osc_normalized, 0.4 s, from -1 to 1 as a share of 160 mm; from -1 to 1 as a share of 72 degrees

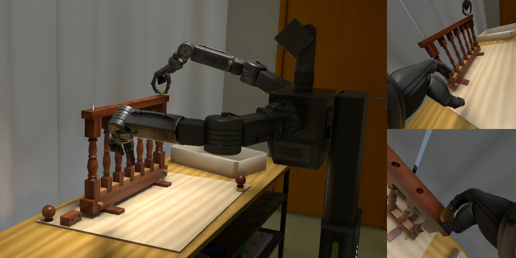R 703 -251 401, 2 0 -100, 98 18 2, 28, tips 12 17 104, 19 58 105, 5 57 105, -8 36 47, -18 35 42. L 492 362 272, -1 -39 -92, -77 59 -24, 58, tips 13 -4 105, 20 -74 106, 5 -74 105, -8 -34 56, -18 -33 50. Base. Camera -290 1684 658, 39 -90 -19, -91 -40 4

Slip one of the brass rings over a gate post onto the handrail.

[-0.002, 0.002, -0.048, 0.000, 0.000, 0.000, 0.68, 0.000, 0.000, 0.000, 0.000, 0.000, 0.000, 0.000, 0.000, 0.000, 0.000, 0.000, 0.000, 0.000, 0.000, 0.000, 0.000, 0.000, 0.000, 0.000, 0.000, 0.000, -0.43, 0.000, 0.000, 0.000, 0.000, 0.000, 0.000, 0.000, 0.000, 0.000, 0.000, 0.000, 0.000, 0.000, 0.000, 0.000, 0.000, 0.000, 0.000]
